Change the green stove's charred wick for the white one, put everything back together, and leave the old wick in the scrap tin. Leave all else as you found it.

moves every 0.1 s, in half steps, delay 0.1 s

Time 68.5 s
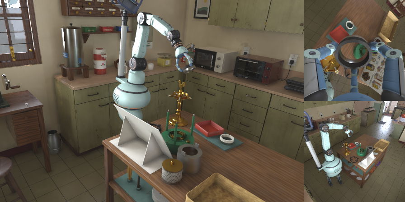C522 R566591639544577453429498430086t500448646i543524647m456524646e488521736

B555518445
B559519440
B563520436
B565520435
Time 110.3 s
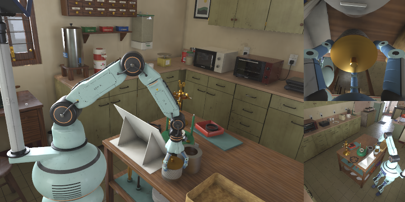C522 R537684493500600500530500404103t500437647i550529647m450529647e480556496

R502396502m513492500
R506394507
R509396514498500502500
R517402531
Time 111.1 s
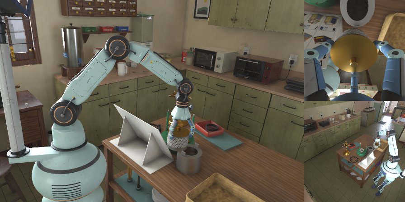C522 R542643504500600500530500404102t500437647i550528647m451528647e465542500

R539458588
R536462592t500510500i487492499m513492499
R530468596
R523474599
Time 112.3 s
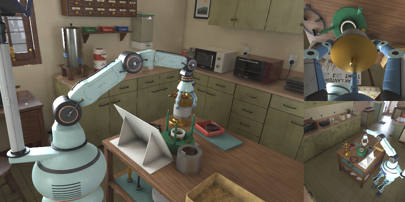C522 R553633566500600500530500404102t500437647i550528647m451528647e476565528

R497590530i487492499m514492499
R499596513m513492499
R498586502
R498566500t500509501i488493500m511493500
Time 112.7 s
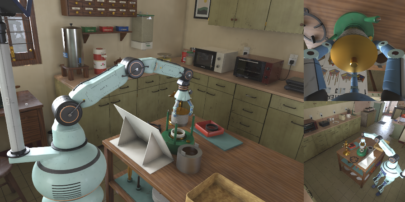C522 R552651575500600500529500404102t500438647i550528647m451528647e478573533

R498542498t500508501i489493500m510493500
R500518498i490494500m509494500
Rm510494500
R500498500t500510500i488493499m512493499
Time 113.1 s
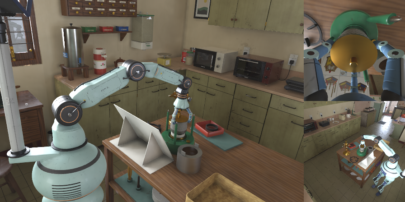C522 R552662575500600500530500404102t500437647i550528647m451528647e479576534

Rt500511500i487492499m513492499
R500500500
R506504499t500510501i488493500m512493500
R507510496t500509501i490493500m511494500
R505516497t500508501i491494500m510494500
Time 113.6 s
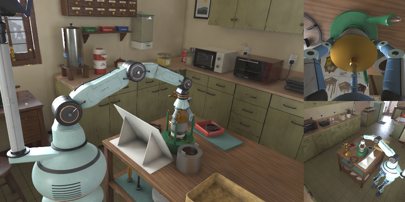C522 R553663575501600501530500404102t500437647i549528647m451528647e479576534

R502520498i490493500
R500520500t500510500i488493499m511492499
R500520500t500511500i487492499m512492499
R500520500m513492499
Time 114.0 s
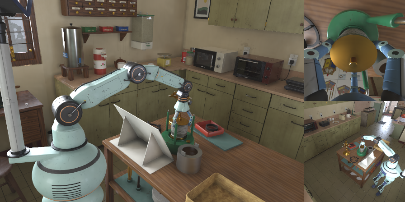C522 R553667574501600501530500404102t500437647i550528647m451528647e480578534

R498518500t500510501i489493500m512493500
R498518500t500508501i490493500m510494500
R500518500i491494500m509494500
R500524500
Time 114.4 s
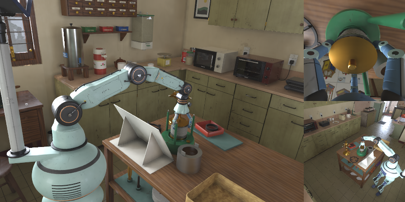C522 R553671574501600501530501404102t500437647i550528647m451528647e481580535

R500524500
R502512500m510494500
hold
hold
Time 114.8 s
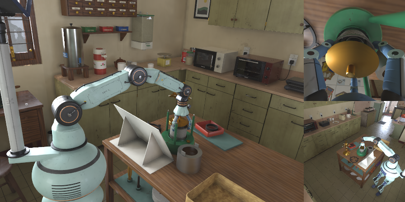C522 R553674574500600501530500404102t500437647i549528647m449528647e481582535

hold
R500500500
R498494498
R496488499
R496484499
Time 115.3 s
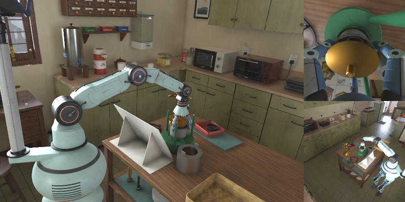C522 R553674574501600501530500404102t500437647i549528647m450528647e481581535

R498480498
R500480500
R500482500t500509500i491493500m511494500
R500486500
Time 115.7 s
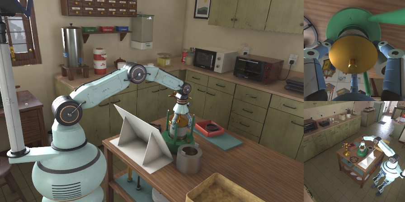C522 R552670574501600501530500404102t500437647i549528647m450528647e480579535

R500488500
R500492500
hold
hold
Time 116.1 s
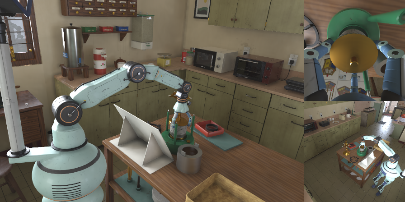C522 R552668574501600501530500404102t500437647i550528647m451528647e480578534

Ri491494500m509493500
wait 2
R498504500
R498508502
R498512502
R500514502
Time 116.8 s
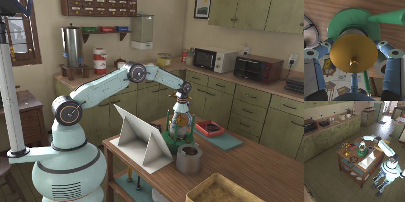C522 R552669574501600501530500404102t500437647i550528647m451528647e480578535

R500516500
R500514500
R498514500
R498512500
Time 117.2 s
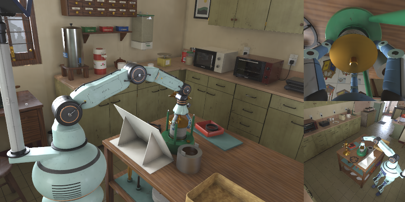C522 R552672574501600500530500404102t500437647i550528647m451528647e480580535

R498508500
hold
hold
Rt500506501i492496500m507494500
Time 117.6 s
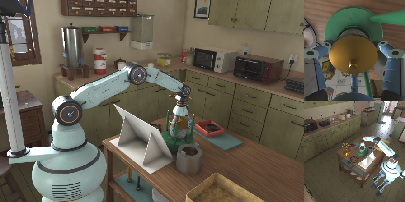C522 R552674574501600500530500404102t500437647i550528647m451529647e481580535

Rt500502500i497498500m502498500
Rt500499500i501500500m499501500
Rt500497500i503501500m497502500
Rt500495500i504502500m496502500
Rt500493500i509505500m490505500
Rt500496500m492504500
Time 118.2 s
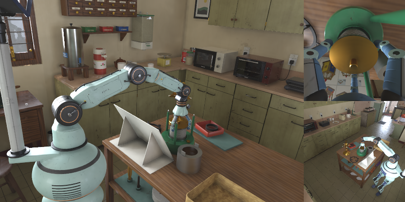C522 R552674575501600501530500404111t500433647i553530647m447531647e481580535

Ri505503500
Rt500501500
hold
R500498500
R500482500
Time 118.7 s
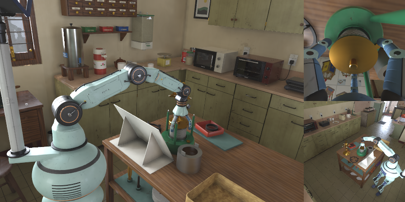C522 R552674574501600501530500404122t500431647i560534647m440534647e481581535

R500464500t500494500i505504500m495503500
R500444500t500487500i511507500m489507500
R502430500
R502412498
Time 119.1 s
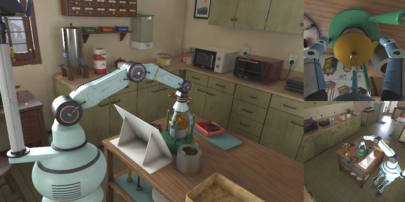C522 R552665574501600501530500404142t500421647i568539647m432540647e479577535

R502404491502500498500
R505410470506500488500
R510428446507500478500
R513464429512500471500
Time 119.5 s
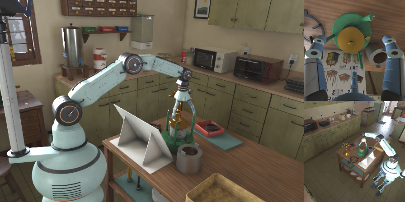C522 R553646570507600503530501404142t500418647i571541647m429541647e475566531

R513496421513500468500
R515514414511500469500
R518522410510500473500
R521524411503500493500
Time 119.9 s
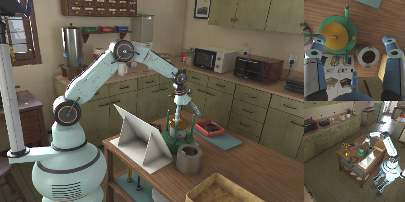C522 R557645553530595512530503405142t500418647i571541647m429541647e466548520

R523524413493500516500
R524524417488500527500
R522528419485500532500
R521548430487500532500
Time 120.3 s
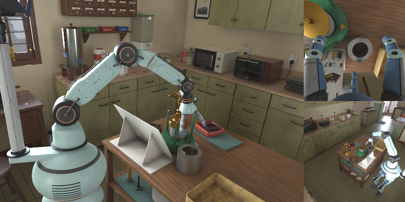C522 R561650533519598508530502405142t500418647i571541647m429541647e471551512

R519570438488500527500
R512586456492500520500
R505588476494500512500
R500568492
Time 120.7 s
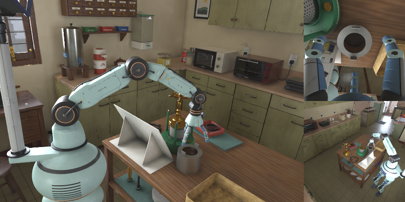C522 R564666522500600501530501405142t500418647i571541647m429541647e485566509

R500546498
R500524500
hold
hold
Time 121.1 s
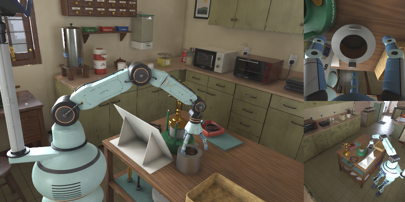C522 R564675521500600500530500405142t500418647i571541647m429541647e488572509

hold
hold
R498516500
R498532502
R498540502
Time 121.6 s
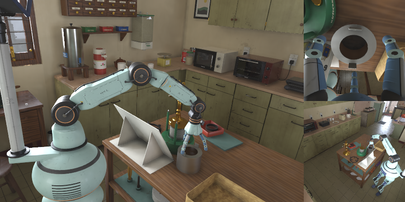C522 R564677521500600500530500405142t500418647i571541647m429541647e488573509

R498542500
R500540500
R500532500
R500520500
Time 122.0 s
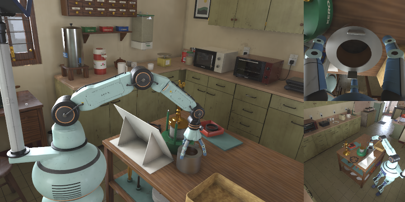C522 R564685521500600500530500405142t500418647i571541647m429541647e490577510

hold
Rm501499500
Rt500505500i496498500
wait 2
Rt500498500i497498500
hold
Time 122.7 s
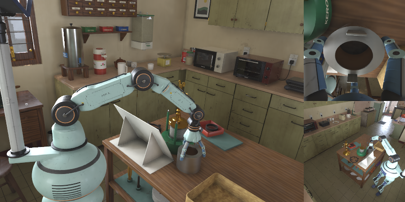C522 R564687521500600500530500405142t500420647i566538647m429541647e491579510

Ri497498500
Rt500508502i492495503m509495504
Rt500524504i472484504m529483506
Rt500537503i454474499m548473503
Rt500540502i448470496m549472500
Rm545473500
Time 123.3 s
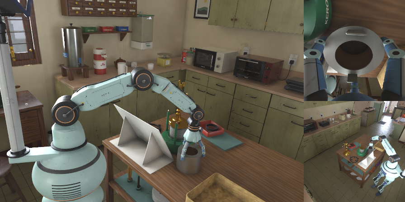C522 R564687521500600500530500405133t500424648i564536648m437538649e491579510

Ri447470495m544472500
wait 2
R500484500
R500462500
R500432500t501538502i448470496
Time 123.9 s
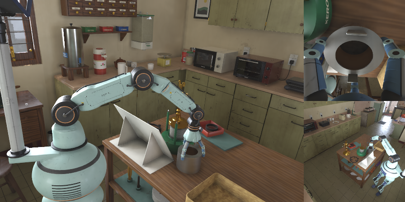C522 R564686521500600500530500405132t500425648i564536648m437538649e491578510

R500410500
R503396503
R504392507
R504398519500500498500
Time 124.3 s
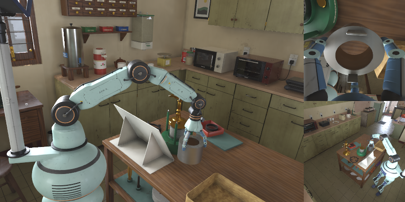C522 R564668521500600500530500405132t500425648i564536648m437538649e486569509

R508400535502500498500
R510410553502500498500t501538502i448469495m543472500
R513418567501500496500t501539502
R515426576503500495500t501539502
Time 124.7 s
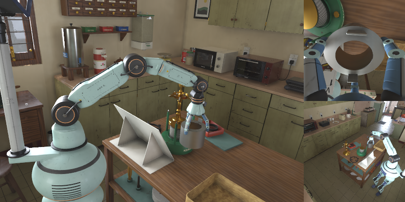C522 R565647528502600501530500405132t500425648i564536648m437538649e482563511

R513434583503500495500t502539502
R502442588501500496500t502539502
R490446589501500496500t502539502
R473450588t502539502m543472501
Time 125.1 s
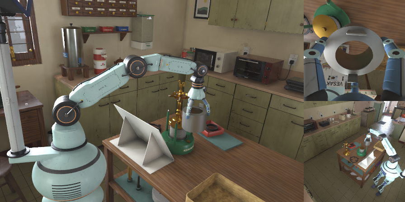C522 R567632546505600502530500405132t500425648i564536648m437538649e482566518

R457458588t502539502
R445474584501500504500t502539502m542472501
R442496579499500506500t502539502i447469495
R456538559497500505500t502539502
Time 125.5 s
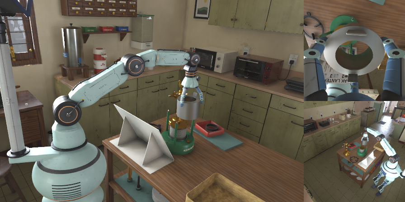C522 R559623566505600502530501405132t500425648i564536648m437538649e478566527

R470574540497500505500t502539502
R486592518499500504500t502539502i448469495m541472501
R495594503499500504500t502539502
R500584498t502539502
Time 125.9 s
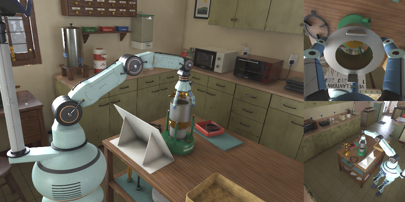C522 R552637575502600500530500405132t500425648i564536648m437538649e476568532

R500572500t502539502i447469495m540473501
R498570500t502539502
R500564500t502539502
R500556498t502539502i448469495
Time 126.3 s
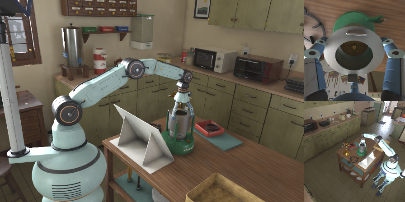C522 R552654575500600500530500405132t500425648i563537648m437538648e478573534

R500540498t502539502m540474502
R500520500t503539502
R500506500t503539502i448468495
Rt503539502
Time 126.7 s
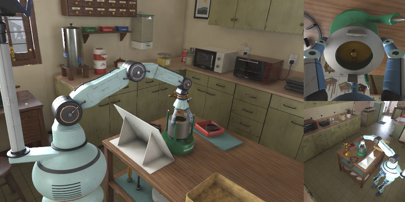C522 R552664575500600500530500405132t500425648i563537648m436538648e479577535

Rt503539502i449468495m539474502
Rt503539502
Rt503539502
R500502500t503539502i448468495m539475502
R500510500t503539502
R500516500t503539502m538475503
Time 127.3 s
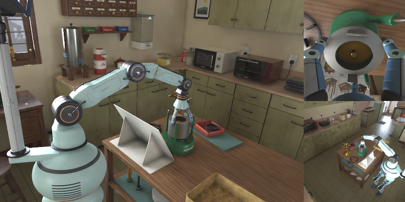C522 R552664575500600500530500405132t500425648i563537648m436538648e479577535

R500518500t503539502i449468495
R500516500t503539502
R498516500t503539502
R498512500t503539502m537476503
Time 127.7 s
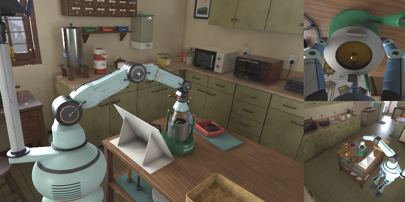C522 R552668575500600500530500405132t500425648i563537648m436538648e480578535

R500506500t503539502
Rt503539502i448467495
Rt503539502
Rt503539502
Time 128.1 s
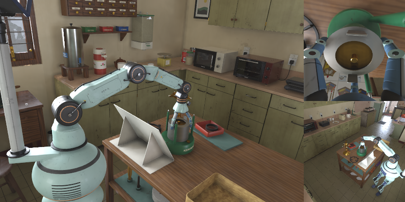C522 R552669575501600500530500405132t500425648i563537648m436538648e480579535

Rt502520503i473483503m519488504
Rt500501500i500500501m500500501
R500502500t500498500i502501500m499501500
Rt500496501i503501501m499500501
Rt500497501m501499501
Ri501500500
Rt500501500
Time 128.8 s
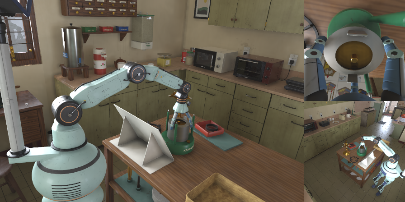C522 R552669575501600500530500405142t500420648i567539648m431541647e480579535

Rm504498502
R500492502m504497502
R500474502t500501500m505497502
R502454502m504497502
R502438500
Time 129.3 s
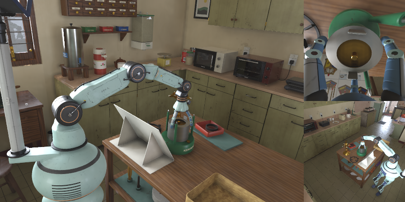C522 R552666575501600500530500405140t500421648i567539648m434539649e479578535

R495428503502498498500t500503499i498499499m496502498
R484422512503494495500m494503497
R471440527508490488500t500504499
R454480539510484479500t500502501i498499501m502498501
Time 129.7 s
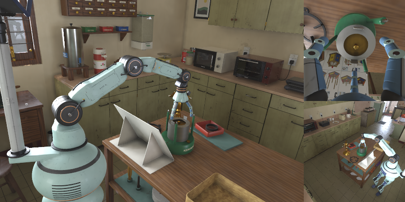C522 R550650577504600502533501406138t500424647i565538647m431540647e476570534

R443512548512480473500t500514503i482489504m520488505
R439524549512478471500t500501500i499499500m503498500
R441526548512478473500i503501498m499501498
R441528548514478472500m495503496
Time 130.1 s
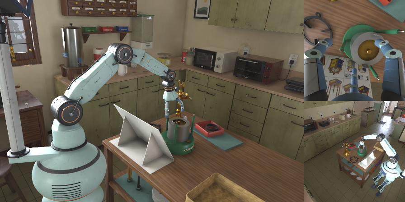C522 R539652588523597512546500411121t500430648i558533649m440535650e462555535

R441528548514476472500t500510501i487492501m512493502
R442528550512476473500t500500499i501501499m500500499
R440528553508476480500t500497499
R434530560498474490500
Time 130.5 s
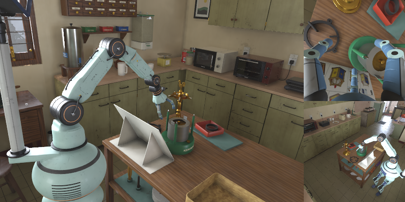C522 R526658599538589526561496421120t500431647i557533648m441534648e452549538

R438530559485474499500
R443528556477476507500
R445526554472478513500
R448524551473478515500
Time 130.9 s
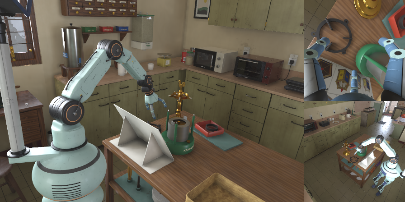C522 R513664612533592522575489435130t500426647i563536647m437537647e448553546

R447526553471478515500
R447528553470478513500
R449542553472478513500
R452562548476480512500
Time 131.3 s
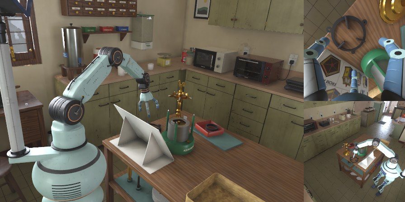C522 R501671623521598505586484451131t500426647i563536647m437537647e446564557

R459582538480484511500
R477592524489492507500
R490582510497496503500
R497560503
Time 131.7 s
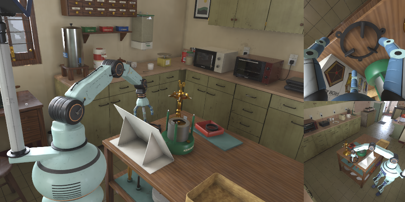C522 R494689630514599494591484461131t500426647i563536647m437537647e447583567

R500532500
R500514500500500500500
R500506500
hold
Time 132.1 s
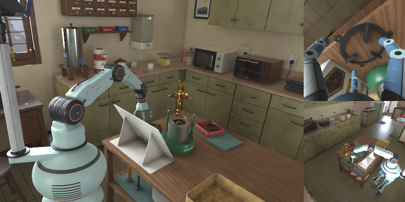C522 R494695630514599494591484462131t500426647i563536647m437537647e448589569

hold
hold
R500516502500498500500
R502532502500496500500
R502540502500496500500
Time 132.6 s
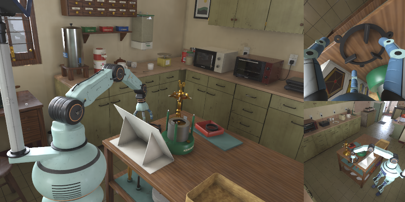C522 R494696630514599494591484462131t500426647i563536647m437537647e448590569

R500538502
R500538500
R500530500
R500520498
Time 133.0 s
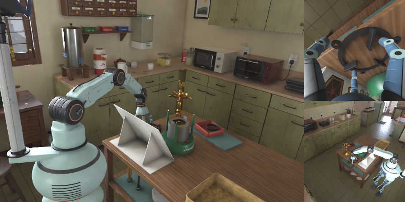C522 R494705630514599494592484464131t500426647i563536647m437537647e448597570

hold
R500500500
Rt500507500i495497500m505497500
Rt500513500i489494500m510494500
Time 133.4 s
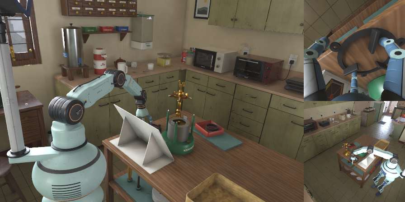C522 R494707630514599494592484464130t500427647i563536647m437537647e449598571

Rt500512500m510494500
Rt500497500i490494500m510494500
Rt500502501i493496501m508494501
Rt500518502i476486500m526484500
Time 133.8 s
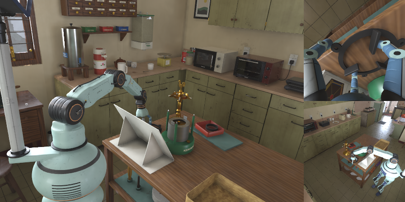C522 R494707630515599494592484464112t500432647i553531646m445532646e449599571

R498500500500498500500t500536498i463478493m540476493
Rt500540497i460475490m543473490
Ri465476490m539470490
R500498500t500539497i471478492m538466490
